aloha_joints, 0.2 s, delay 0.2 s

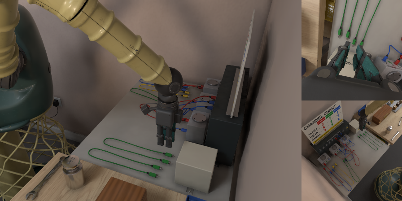R joints 157 38 -10 112 -45 -44 44, 613 -525 135, 1 0 -100, 58 81 1, 20. Torso joints 637. Base. Camera 400 -1113 709, 21 81 -55, 97 -26 0
[2.745, 0.670, -0.182, 1.953, -0.790, -0.762, 0.769, 0.18, 0.637, 0.000, 0.000, 0.000]

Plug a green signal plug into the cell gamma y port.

[2.729, 0.675, -0.183, 1.956, -0.807, -0.749, 0.780, 0.18, 0.636, 0.000, 0.000, 0.000]
